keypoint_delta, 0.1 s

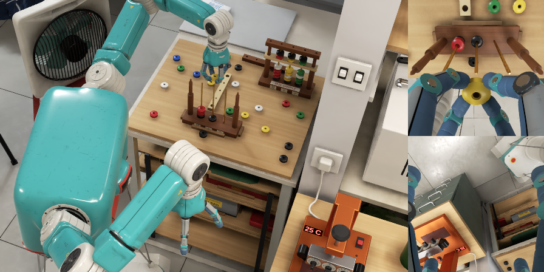R -9 1152 736, 0 100 0, 6 0 100, 126, tips 0 -73 123, 72 0 123, 0 72 123, -72 0 123. L 70 1356 1416, -1 100 0, 92 1 40, 22, tips 0 18 123, 18 0 123, 0 -17 123, -18 0 123. Base. Camera 2349, 2 76 65, 100 -3 0

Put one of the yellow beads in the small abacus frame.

R500500500 L500522500485499494512499506t500496498i492500496m500508496r509500496 B500500500
